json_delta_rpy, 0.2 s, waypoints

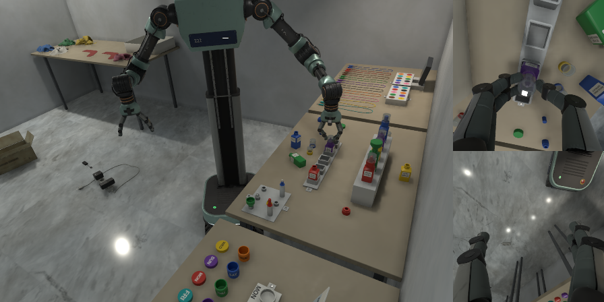R 410 -386 222, 0 0 -100, -21 98 0, 126, tips 0 -75 146, 12 74 147, -12 74 147. L 394 527 103, 2 6 -100, -35 -93 -6, 19, tips 0 19 145, 12 -17 146, -12 -18 146. Base. Camera 1658 141 897, -83 -7 -55, -3 100 -9

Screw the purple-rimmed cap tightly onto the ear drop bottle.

{"right": {"position": {"x": 0.3, "y": 0.2, "z": -0.1}, "index": {"index_x": 0.0, "index_y": -0.1, "index_z": 0.0}, "middle": {"middle_x": 0.0, "middle_y": -0.1, "middle_z": 0.0}}, "left": {"position": {"x": -0.7, "y": 0.8, "z": -0.3}, "rotation": {"roll": 0.0, "pitch": 0.0, "yaw": -28.0}, "grip": 0.04, "thumb": {"thumb_x": 0.0, "thumb_y": -14.2, "thumb_z": -5.6}, "index": {"index_x": 0.0, "index_y": 9.0, "index_z": -3.0}, "middle": {"middle_x": 0.0, "middle_y": 12.0, "middle_z": -4.0}}, "base": {"forward": 0.0, "left": 0.1, "turn_left": 0.0}}
